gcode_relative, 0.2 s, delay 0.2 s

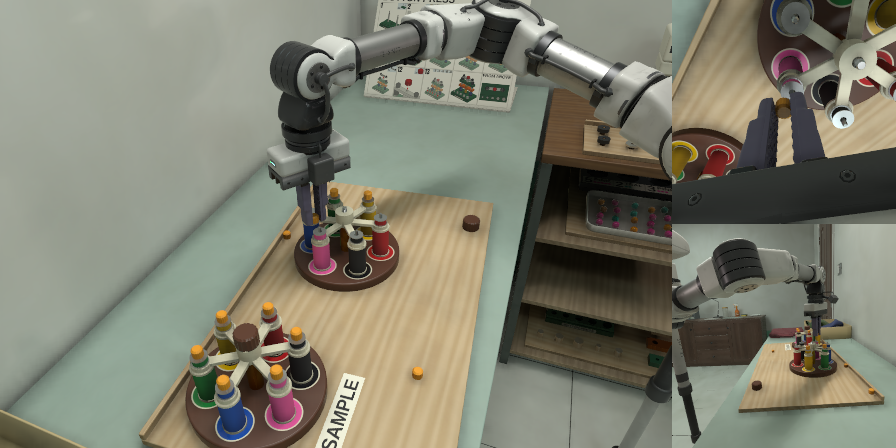R 743 192 136, 1 0 -100, -54 -84 -1, 13. Base. Camera 406 742 576, 39 -71 -58, -89 -45 -5

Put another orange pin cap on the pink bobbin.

G91 G1 X-0.4 Y-0.3 Z-0.2 A0.0 B0.0 C0.0 S0.0
